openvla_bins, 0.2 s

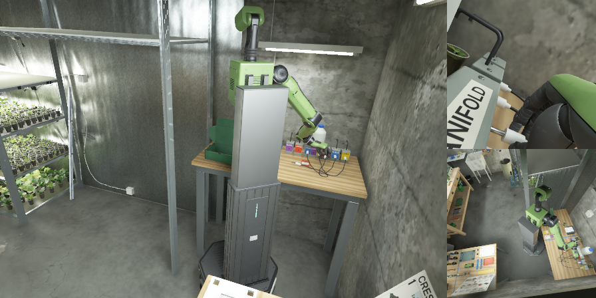R 696 53 1847, 36 89 28, 83 -17 -54, 9, tips 16 35 124, 25 59 126, 6 59 125, -10 43 56. Base. Camera 1688, 4 -92 -40

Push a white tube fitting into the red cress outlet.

130 126 133 128 126 129 0 128 128 128 128 128 128 128 128 128 128 128 128 128 128 128
